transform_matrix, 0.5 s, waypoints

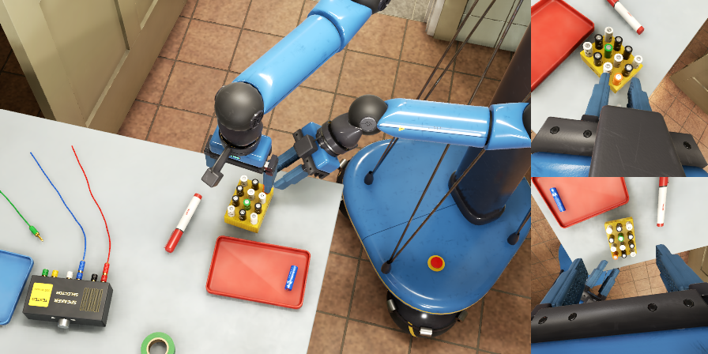R 626 77 1054, 0 0 -100, 75 -66 0, 94. L 537 43 928, 77 -5 -64, -6 -100 0, 28. Camera 826 676 2246, -18 -43 -89, -93 36 1
right matrix: 0.659 0.752 0.000 0.626 0.752 -0.659 0.000 0.077 0.000 0.000 -1.000 1.054; gripper: 0.094
left matrix: 0.640 -0.058 0.766 0.537 -0.033 -0.998 -0.048 0.043 0.768 0.005 -0.641 0.928; gripper: 0.028

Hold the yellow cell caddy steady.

right matrix: 0.659 0.752 0.000 0.626 0.752 -0.659 0.000 0.077 0.000 0.000 -1.000 0.929
left matrix: 0.640 -0.058 0.766 0.537 -0.033 -0.998 -0.048 0.043 0.768 0.005 -0.641 0.929
